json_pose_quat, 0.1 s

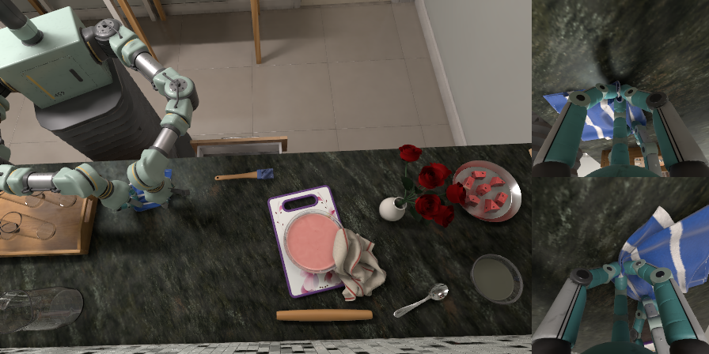R 564 62 928, 4 13 -99, -23 97 12, 4, tips 0 -7 146, 9 6 146, -10 7 147. L 594 161 928, -5 -13 -99, 100 -5 -4, 3, tips 0 7 147, 8 -7 146, -10 -6 148. Base. Camera 1020 394 1899, -34 11 -93, 41 91 -4
{"right": {"position": [0.564, 0.062, 0.928], "rotation": [0.029, -0.114, 0.991, 0.064], "gripper": 0.004, "thumb": [0.000, -0.007, 0.146], "index": [0.009, 0.006, 0.146], "middle": [-0.010, 0.007, 0.147]}, "left": {"position": [0.594, 0.161, 0.928], "rotation": [0.031, 0.720, 0.690, -0.063], "gripper": 0.003, "thumb": [0.000, 0.007, 0.147], "index": [0.008, -0.007, 0.146], "middle": [-0.010, -0.006, 0.148]}, "base": [0.000, 0.000, 0.000]}

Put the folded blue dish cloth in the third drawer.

{"right": {"position": [0.553, 0.065, 0.954], "rotation": [0.028, -0.113, 0.991, 0.063], "gripper": 0.030, "thumb": [0.000, 0.017, 0.129], "index": [-0.022, -0.012, 0.120], "middle": [0.023, -0.013, 0.119]}, "left": {"position": [0.584, 0.167, 0.953], "rotation": [0.030, 0.720, 0.690, -0.062], "gripper": 0.032, "thumb": [0.000, -0.021, 0.129], "index": [-0.021, 0.012, 0.121], "middle": [0.023, 0.014, 0.119]}}
